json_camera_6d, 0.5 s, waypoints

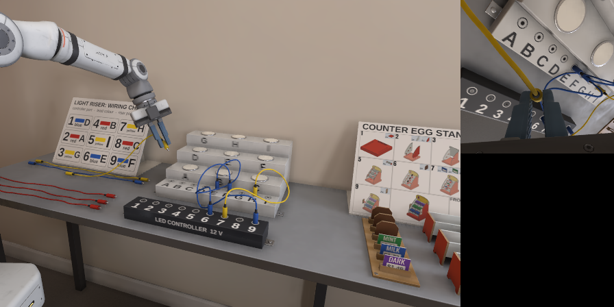R -205 -34 914, 38 91 19, 83 -42 35, 12. Base. Camera 427, 3 -96 -29
{"arm": {"position": [-0.205, -0.034, 0.914], "rotation": [-0.401, -0.028, 0.916, 0.835, -0.423, 0.353], "gripper": 0.012}, "base": [0.000, 0.000, 0.000]}

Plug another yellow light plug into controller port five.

{"arm": {"position": [-0.132, -0.032, 0.820], "rotation": [-0.088, -0.459, 0.884, 0.975, -0.220, -0.017], "gripper": 0.000}, "base": [0.000, 0.000, 0.000]}
